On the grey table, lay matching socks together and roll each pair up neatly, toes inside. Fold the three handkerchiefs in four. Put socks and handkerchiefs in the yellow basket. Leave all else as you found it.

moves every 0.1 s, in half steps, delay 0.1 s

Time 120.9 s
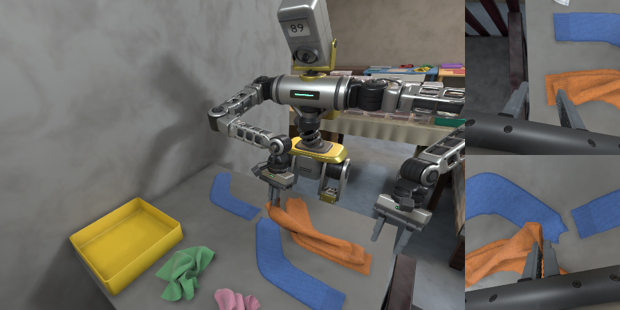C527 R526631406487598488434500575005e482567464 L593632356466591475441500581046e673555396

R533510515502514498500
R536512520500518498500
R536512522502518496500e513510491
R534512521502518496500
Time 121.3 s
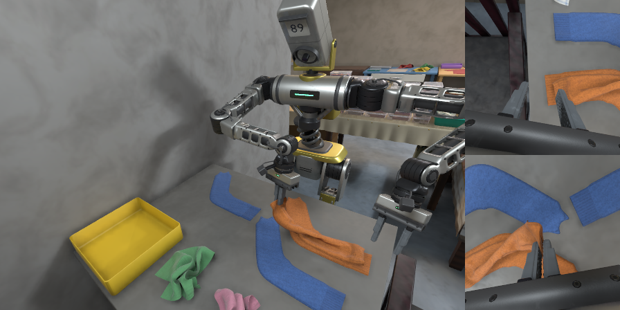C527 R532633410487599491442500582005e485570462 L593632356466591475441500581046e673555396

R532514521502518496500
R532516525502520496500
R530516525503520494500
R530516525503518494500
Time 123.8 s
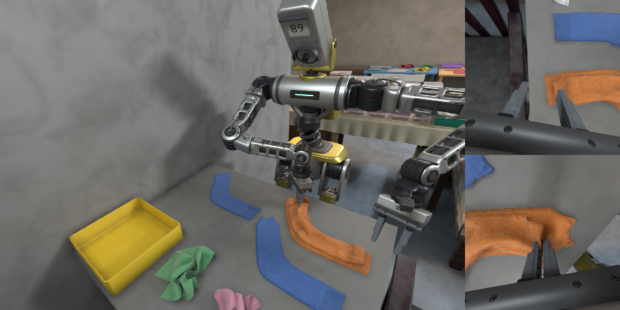C527 R557652432499600500492500600005e493589465 L593632356466591475441500581046e673555396

R503502512
R501500508500502500500
R502500504502502500500
hold
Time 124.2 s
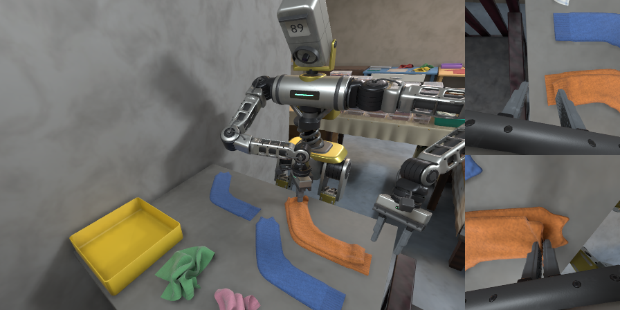C527 R557652435500600500494500600005e493590466 L593632356466591475441500581046e673555396

hold
hold
R500504500
R500508500
R500510500
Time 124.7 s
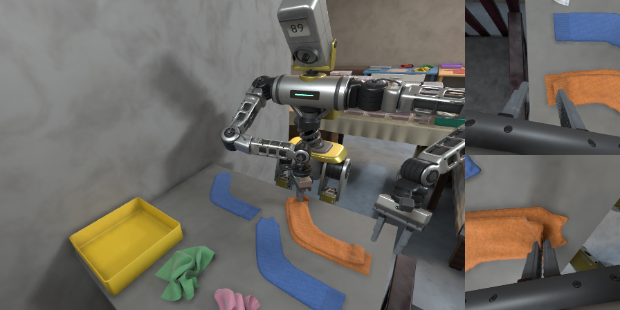C527 R557652435500600501495499600005e493590466 L593632356466591475441500581046e673555396

R500508500
hold
hold
R500500500
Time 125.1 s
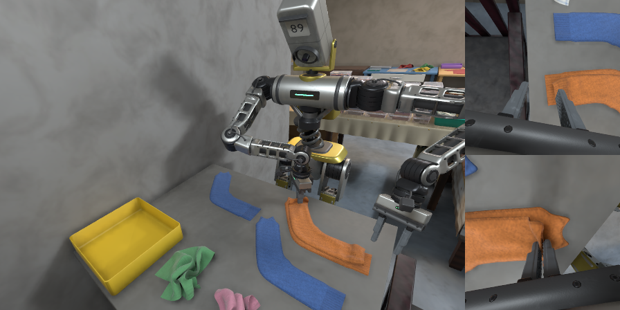C527 R557654435500600501495499600005e493591467 L593632356466591475441500581046e673555396

hold
R500500500500500500531
R500494500
R498486500
R494472499500498502500e493480491
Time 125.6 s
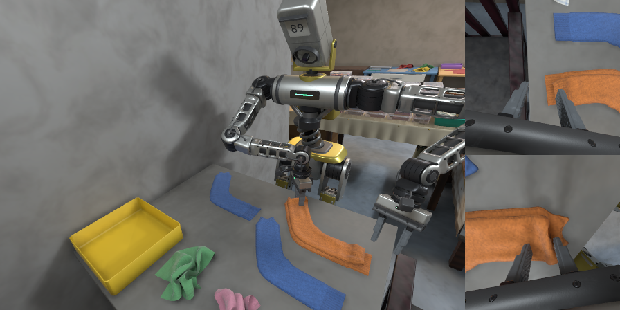C527 R557653435500600501495499600036e493591467 L593632356466591475441500581046e673555396

R492462499500496504500
R490456497497492508500
R486458497497490510500
R480458498499490510500
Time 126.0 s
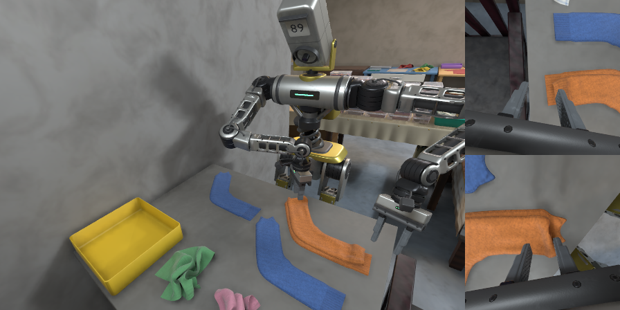C527 R556646434497600500491500600036e492586464 L593632356466591475441500581046e673555396

R476460500499490510500
R472462499499490510500
R472464499499490510500
R478474502499492508500
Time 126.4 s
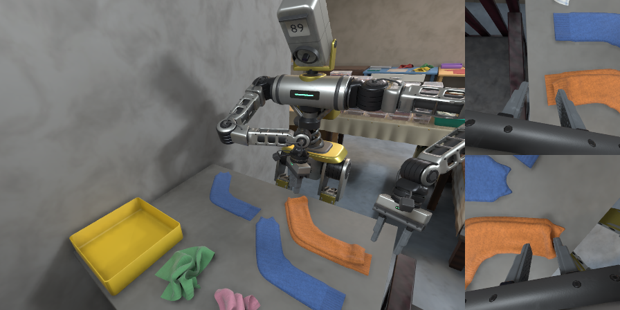C527 R550636434489599498483500599036e490581463 L593632356466591475441500581046e673555396

R484486500
R492494499
hold
R500500500
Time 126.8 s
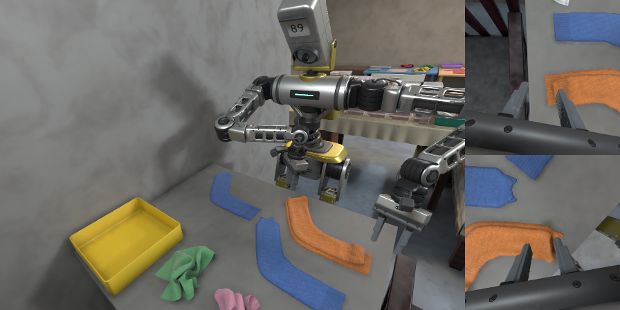C527 R547633434487599497480500598036e488578463 L593632356466591475441500581046e673555396

hold
R500500500
R502498498500498500500
R505496494498494496500
R507494491495488491500e495514512
R508490485491484487500e492530523
R508488479489480485500e491538529
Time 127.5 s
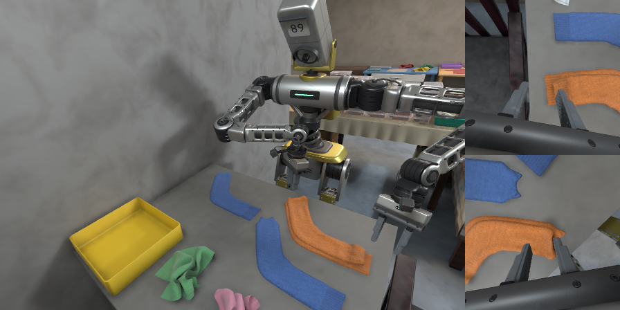C527 R548632433491599494474504597036e487579464 L593632356466591475441500581046e673555396

R503484474486476483500e490544539
R495480469481472484500e489550547
R479478466477472486500e488554557
R463480466473474491500e490556565
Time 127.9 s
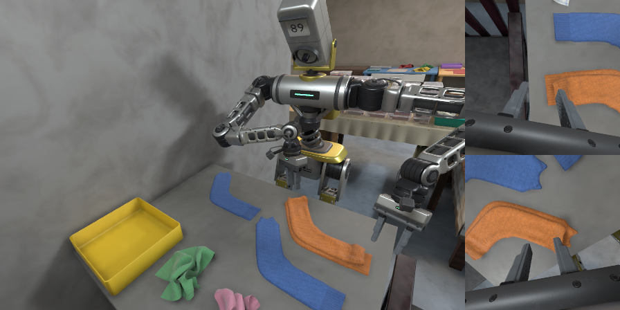C527 R548628427505598482458519589036e485588472 L593632356466591475441500581046e673555396

R445482468472474499500e493556572
R426484473471476507500e497552576
R409488481473480513500e498548582
R394494494474482522500e500542586
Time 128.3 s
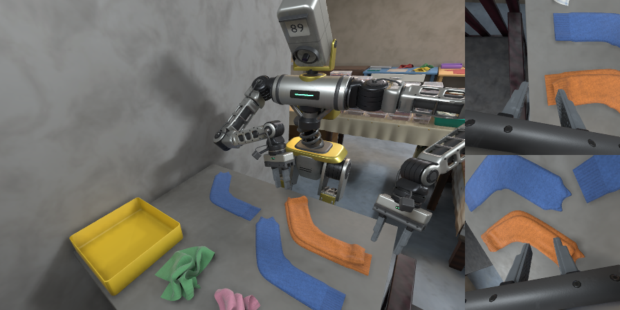C527 R535624420510593464443535574036e484599487 L593632356466591475441500581046e673555396

R385498507479484530500e503536587
R380500518485486535500e506528583
R381502528490488539500e506520579
R388502537496488540500e507514573
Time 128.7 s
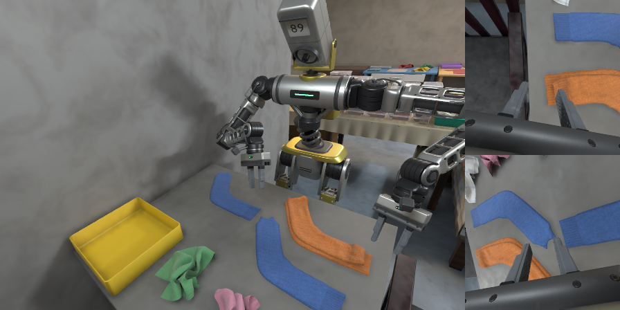C527 R510624422495587451428531562036e484607505 L593632356466591475441500581046e673555396

R400500540500490538500e506510563
R412498540503492534500e505506555
R428496537505494531500e506502545
R445496531506496525500e505500533
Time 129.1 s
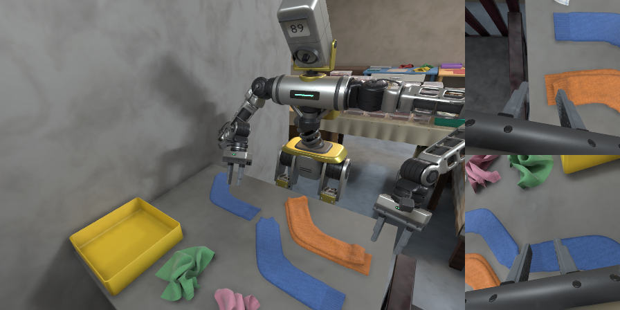C527 R489624431476584451418510557036e485609520 L593632356466591475441500581046e673555396

R464498523504498517500e502500522
R481500512503498508500e501500510
hold
hold
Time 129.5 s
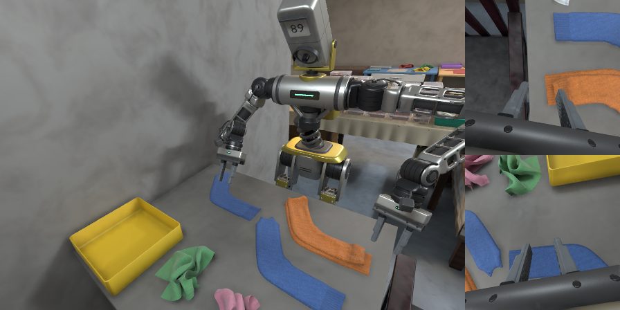C527 R482623435468582452417500555036e486609525 L593632356466591475441500581046e673555396

hold
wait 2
B499500494
B498500480
B496500464
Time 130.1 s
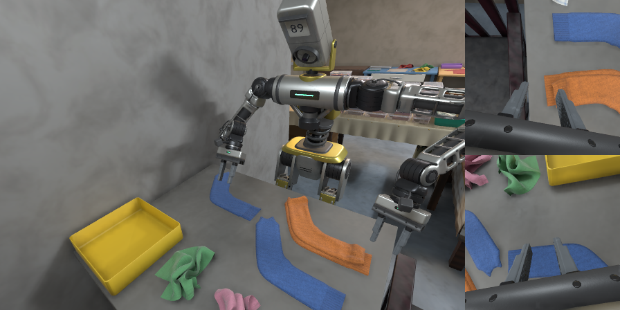C527 R482623436468582453417500556036e486609525 L591632356466591475442500581046e673555395

R500500502 L496500502 B495500450
B494501439
R500500502 L498500500 B493501432
B493501429
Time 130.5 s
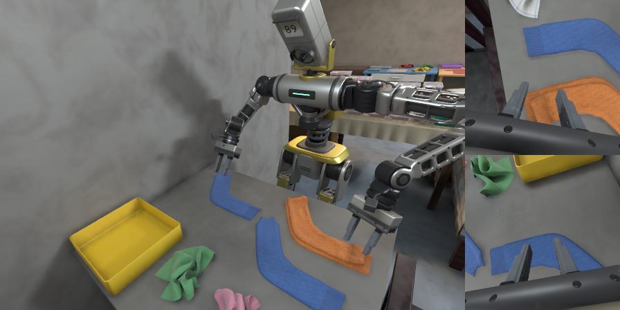C527 R476623455461582458427500569036e493609540 L571632358462591481455500589046e660555385

B493500431
B493500438
B494500449
B496500462
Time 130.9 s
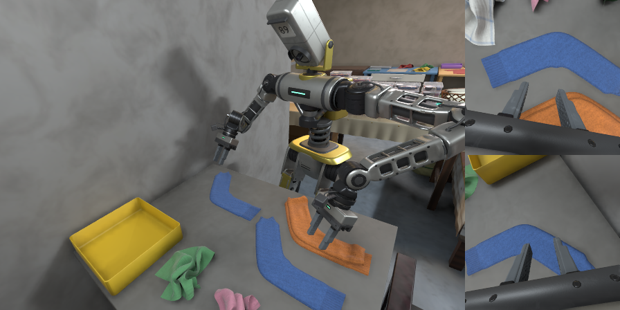C527 R473623479453582467442500581036e507609560 L547632365459591489474500596046e639555374

L502500498 B498500477
R498500498 B497500492
B487500500
B471500501
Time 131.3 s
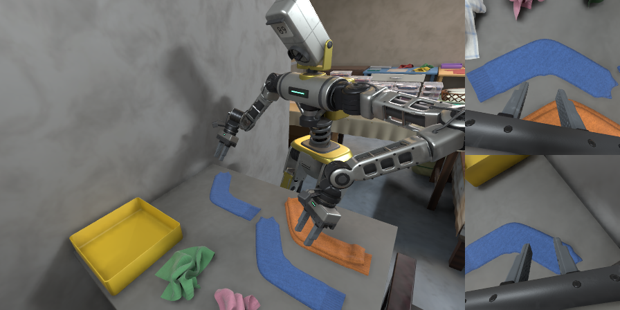C527 R473623486452582470447500585036e513609567 L541632368459591491479500598046e630555371

B458500500
L506496503 B455500500
B462500500
R498502498 B477500500
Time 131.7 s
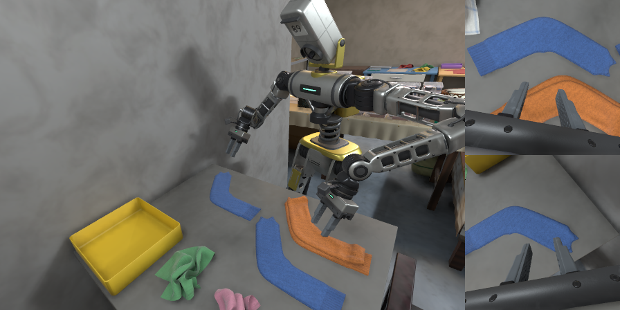C527 R487623493451582470447500585036e527609573 L555632375459591491479500598046e644555378

hold
hold
hold
L500500500
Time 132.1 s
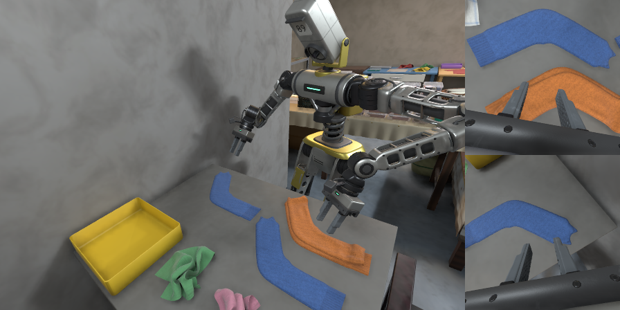C527 R492623495452582470447500585036e532609576 L560632378459591491479500598046e650555381

hold
hold
hold
L498500504502498500500
L493500511506496503500
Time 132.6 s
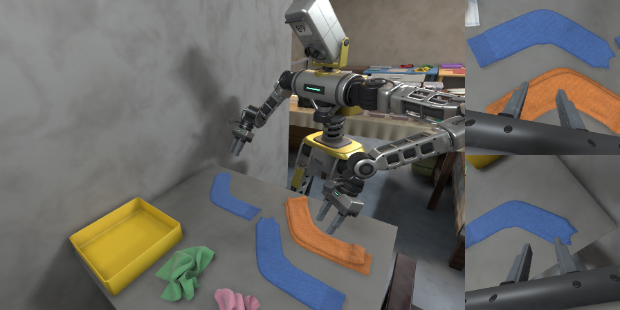C527 R492623495452582470447500585036e532609576 L560632378459591491479500598046e650555381

L488498523514492505500
L481498534521488508500
L473496546529484511500
L466492555537478512500
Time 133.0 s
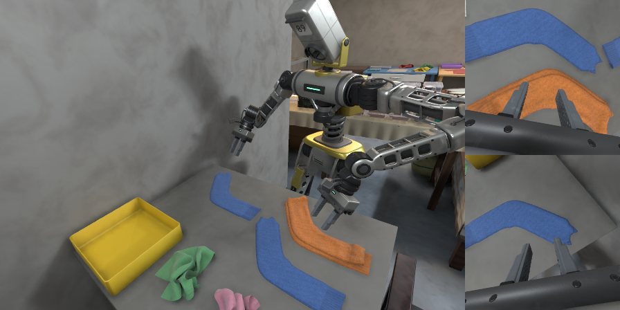C527 R492623495452582470447500585036e532609576 L557632383455589499472487595046e648555381

L461488567545472512500
L456484576551468511500
L454478582559464510500
L449470585568460507500
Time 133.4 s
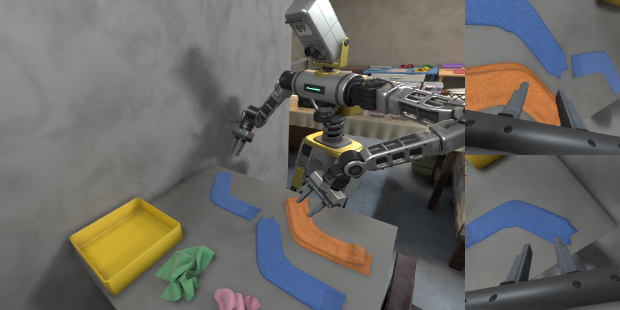C527 R492623495452582470447500585036e532609576 L548629398446582518456454577046e645557379

L449462587576456503500
L447454587582452500500
L446450583589450495500e469510493
L446446579596448489500e462512494
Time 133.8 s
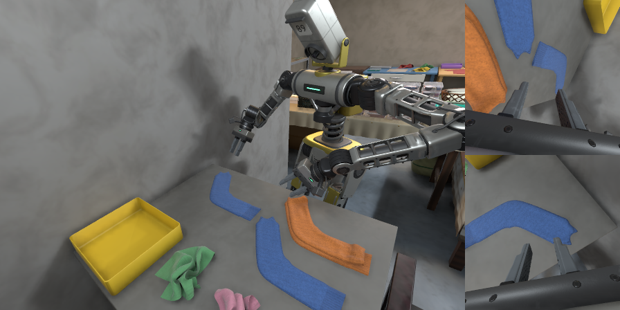C527 R492623495452582470447500585036e532609576 L537620417434564540439424521046e639559378

L445442569600446484500e466514495
L448442561607444476500
L449448549612444469500
L452456539614444463500
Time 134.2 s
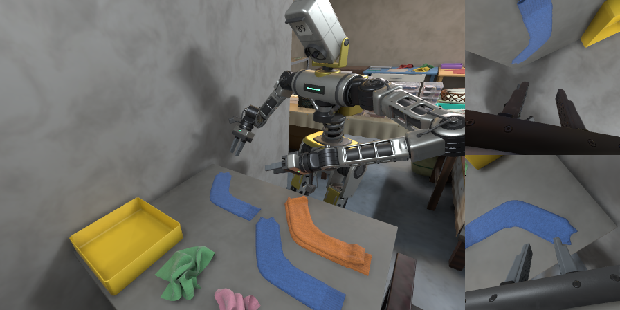C527 R492623495452582470447500585036e532609576 L525608431422538550437449441046e632562377

L453466528615444459500
L456480516615442455500
L461496504615440451500e461520504
L467514493612438449500e464514502
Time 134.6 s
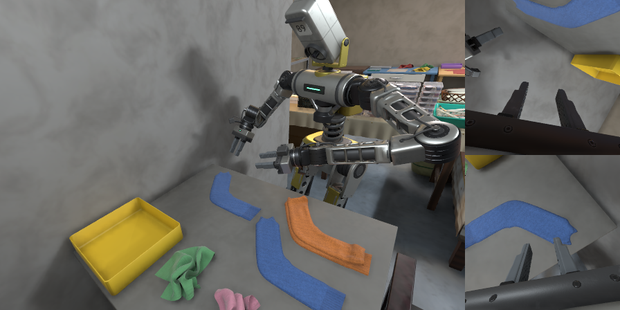C527 R492623495452582470447500585036e532609576 L515602436412525540469534411046e623566377

L474528481608436448500e467516505
L486546477604432446500e471516505
L500560478598428445500e471518507
L514570481590428445500e471514507
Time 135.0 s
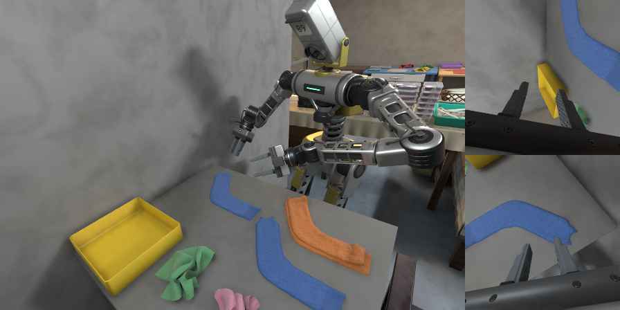C527 R492623495452582470447500585036e532609576 L511610432409537518529589464046e616570378

L527574487582428444500e473512507
L539574494574426445500e473512507
L552574505566428446500e473512507
L563570510555432447500e475512510
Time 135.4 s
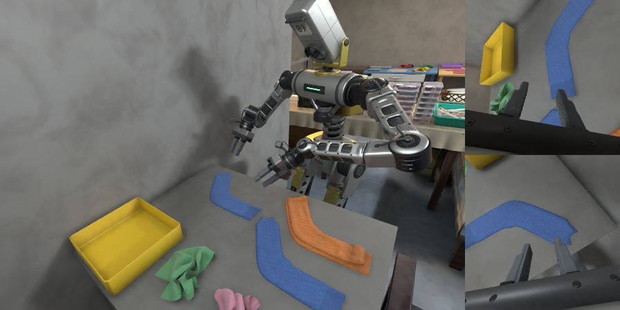C527 R492623495451582470447500585036e532609576 L517625430425566503561568540046e610573380

L569562515545434448500e477510508
L572552519537438449500e475510510
L576544522531444451500e479508508
L574534521523450454500e483510506
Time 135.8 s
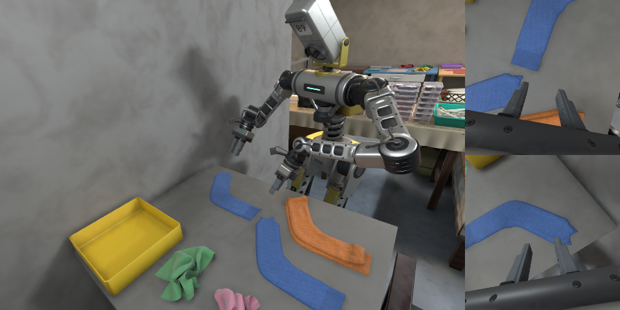C527 R492623495452582470447500585036e532609576 L532638434455589499548526584046e605575381

L570524521516454459500e483510508
L564516520512460463500e485508507
L557510516507466467500e487504505
L549506513505474472500e489504505
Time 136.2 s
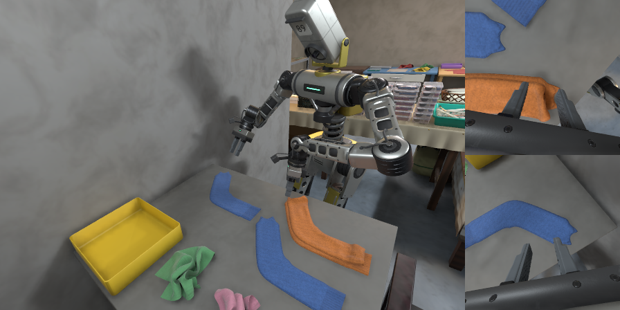C527 R492623495452582470447500585036e532609576 L546642438480598499525506597046e602577383

L541504512502480478500e492504503
L531502509502484482500e492502503
L520500506501490488500
L510500503501494494500
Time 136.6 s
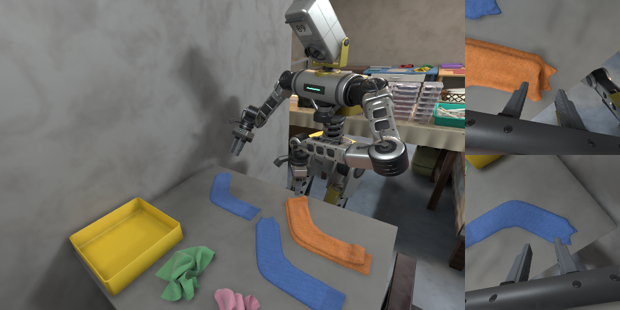C527 R492623495452582470447500585036e532609576 L555643440498600500508500600046e600578384

L504500500
hold
hold
L498506498498500500504
L496512496
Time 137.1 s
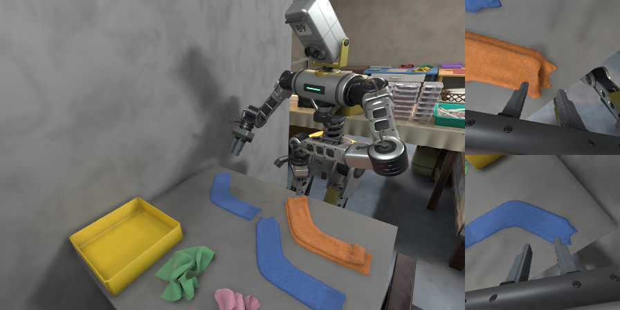C527 R492623495452582470447500585036e532609576 L556643440500600500507500600046e600578384

L497524492496502500500
L497536490494502501500
L499542492494500501500
L499540494496500500500
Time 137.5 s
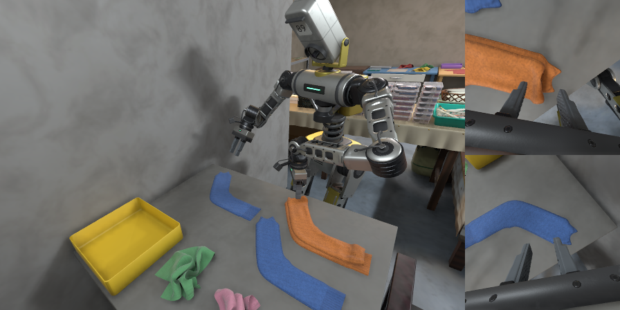C527 R492623495452582470447500585036e532609576 L556647439500600498508502600050e600580385

L498530498498500500500
L500518500
L500508500
hold
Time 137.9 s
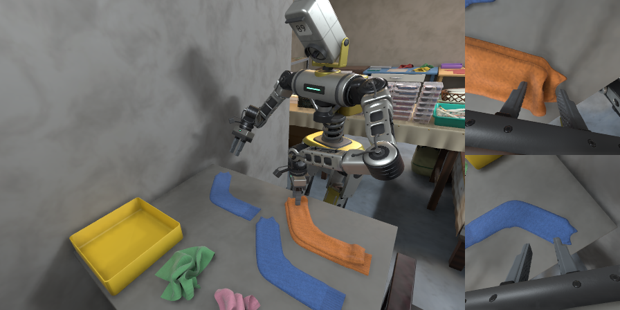C527 R492623495452582470447500585036e532609576 L555655438500600495507505600050e599583386

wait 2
L500500500
L500502500
hold
L500502500
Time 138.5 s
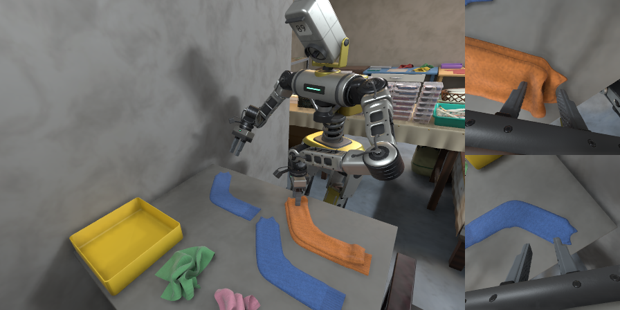C527 R492623495452582470447500585036e532609576 L555655438500600495507505600050e599583386

L500502500
hold
L500502500
L500504500
hold
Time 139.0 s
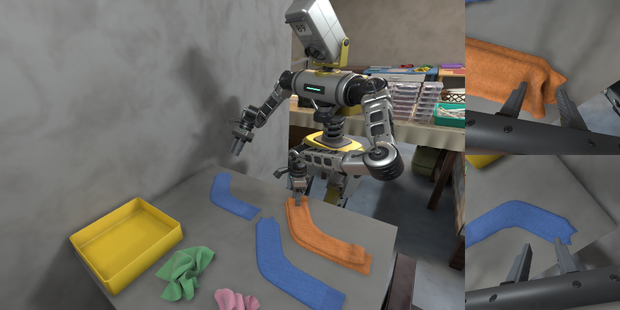C527 R492623495452582470447500585036e532609576 L555656438500600495507505600050e599583386

hold
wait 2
L500500498500500500496
L500500496
L500500496500500500496
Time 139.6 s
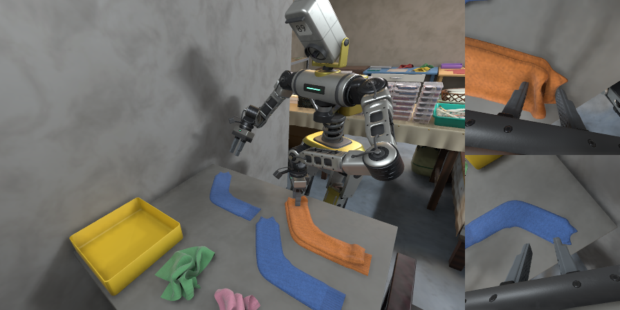C527 R492623495452582470447500585036e532609576 L555656438500600495507505600046e599583386

L500500496
L498502496500500500496
L499502494
L499500494500500500496
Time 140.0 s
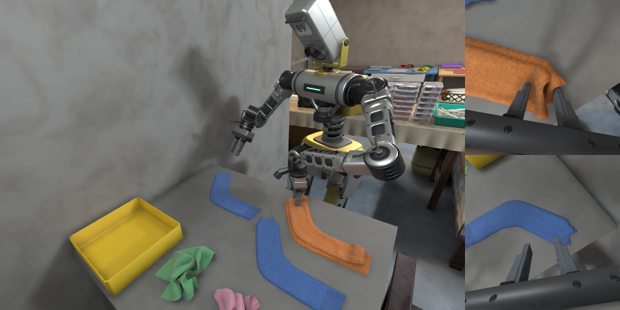C527 R492623495452582470447500585036e532609576 L555656437500600495507505600038e600583386

hold
L500502496500500500496
L501502494
L501502494500500500496
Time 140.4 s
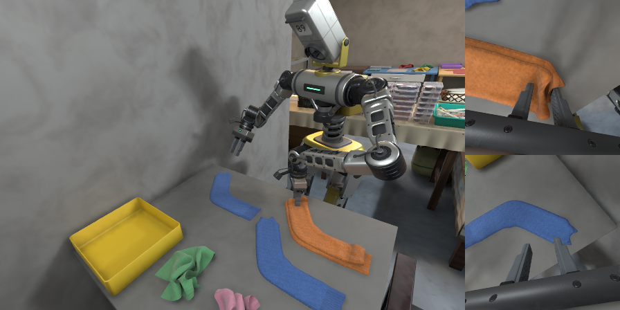C527 R492623495452582470447500585036e532609576 L555656436500600495507505600030e600583386

L498500496
L498500496500500500496
L499502494
L501502494500500500496
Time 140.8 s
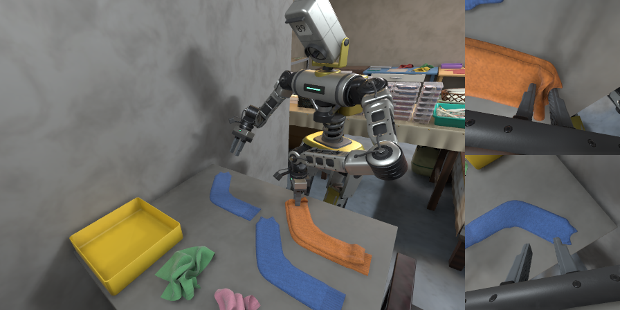C527 R492623495452582470447500585036e532609576 L555656435500600495507505600022e601582385

hold
L500502498500500500496
hold
L500502500500500500496
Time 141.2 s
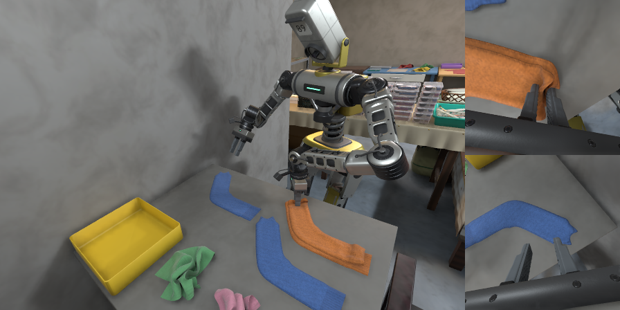C527 R492623495452582470447500585036e532609576 L555656434500600494507506600014e601582385

hold
L500502500502500500497
hold
L500502500500500500497
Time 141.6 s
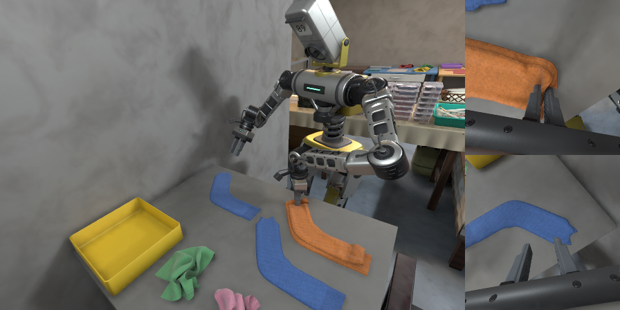C527 R492623495452582470447500585036e532609576 L555656434499600495507505600007e602582385

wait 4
L500502500500500500505
hold
L500498500502500500500
L498496498506500499500
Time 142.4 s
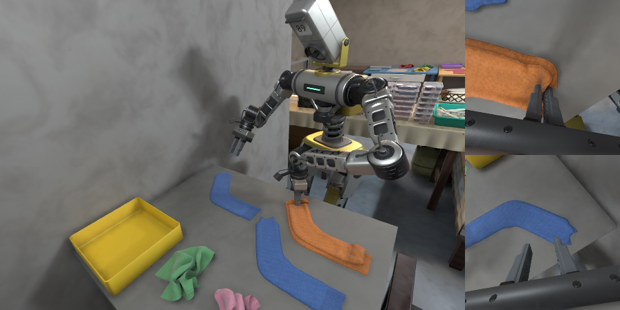C527 R492623495452582470447500585036e532609576 L555656434499600494507506600005e602582385

L498492496514500497500
L501484494522500498500
L501480492528500499500
L499482492530500497500
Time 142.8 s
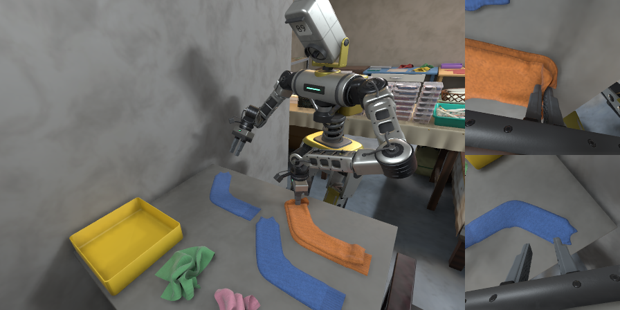C527 R492623495452582470447500585036e532609576 L555653433501600507507493599005e605580383

L497488492530500497500
L499492492530500499500
L501492492530500499500
L501494492530500497500
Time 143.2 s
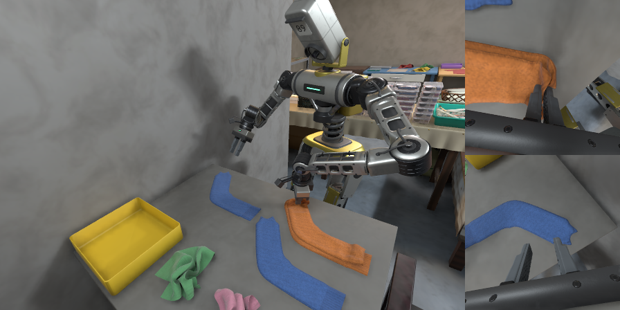C527 R492623495452582470447500585036e532609576 L555651431502596529507471595005e612577380

L499496492530500497500
L499498492530500499500
L501498492530500499500
L501500492530500497500
